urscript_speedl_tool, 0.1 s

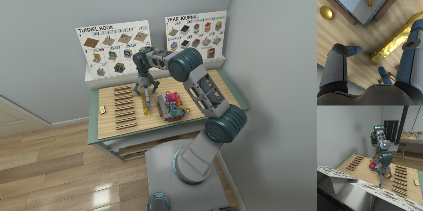R -84 694 538, 2 100 -8, -98 0 -19, 74, tips 0 -44 158, 124 0 138, 0 49 158, -124 0 138. Base. Head -10 58. Camera 740, 0 85 53, 100 0 0

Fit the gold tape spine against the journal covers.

speedl(in_tool([0.000, 0.000, 0.000, 0.00, 0.00, 0.00]), a=5)
rq_move(169)
set_thumb([0.000, 0.036, 0.000])
set_index([0.000, 0.000, 0.000])
set_middle([0.000, -0.033, 0.000])
set_ring([0.000, 0.000, 0.000])
set_base([0.000, 0.000, 0.00])
set_head([0.00, 0.00])
